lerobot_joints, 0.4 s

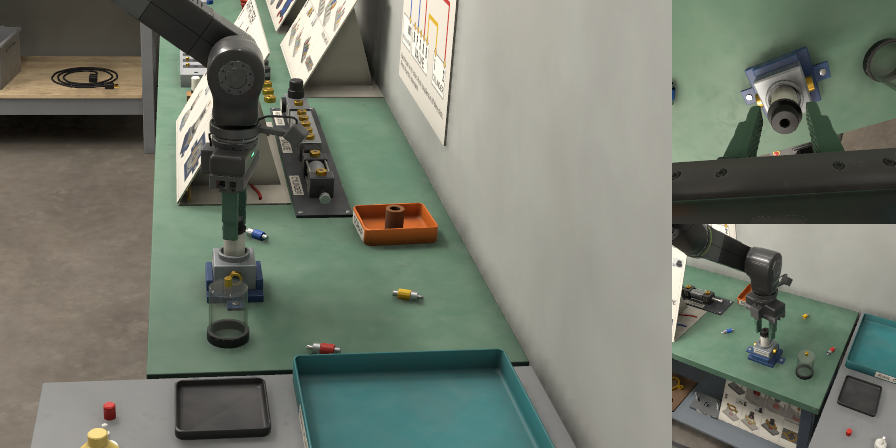R joints 5 36 89 0 55 -168, 529 -105 103, 0 0 -100, -29 -96 0, 43. Torso joints 466. Base. Camera 395 -1542 752, 17 90 -41, 98 -17 4
{"j1.pos": 4.9, "j2.pos": 35.6, "j3.pos": 89.5, "j4.pos": 0.2, "j5.pos": 55.1, "j6.pos": -167.9, "grip.pos": 39, "t1.pos": 465.9, "forward.pos": 0.0, "left.pos": 0.0, "turn_left.pos": 0.0}

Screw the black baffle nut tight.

{"j1.pos": 5.0, "j2.pos": 35.5, "j3.pos": 89.6, "j4.pos": 0.2, "j5.pos": 54.9, "j6.pos": -168.1, "grip.pos": 21, "t1.pos": 465.9, "forward.pos": 0.0, "left.pos": 0.0, "turn_left.pos": 0.0}
